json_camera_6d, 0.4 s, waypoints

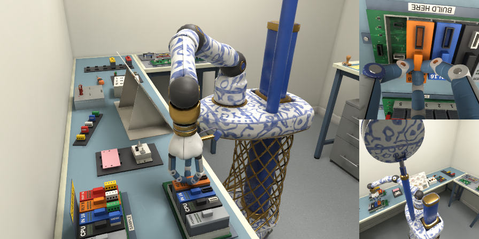R 19 161 751, 4 89 45, -14 45 -88, 4, tips 0 -15 145, 8 5 144, -6 1 144. Base. Camera 578, 0 -89 -45
{"arm": {"position": [0.019, 0.161, 0.751], "rotation": [0.989, 0.033, -0.144, -0.143, 0.454, -0.880], "gripper": 0.004, "thumb": [0.000, -0.015, 0.145], "index": [0.008, 0.005, 0.144], "middle": [-0.006, 0.001, 0.144]}, "base": [0.000, 0.000, 0.000]}

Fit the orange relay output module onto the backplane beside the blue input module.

{"arm": {"position": [0.019, 0.179, 0.760], "rotation": [0.989, 0.033, -0.145, -0.144, 0.454, -0.880], "gripper": 0.018, "thumb": [0.000, 0.015, 0.123], "index": [-0.009, -0.020, 0.122], "middle": [0.006, -0.010, 0.135]}, "base": [0.000, 0.000, 0.000]}
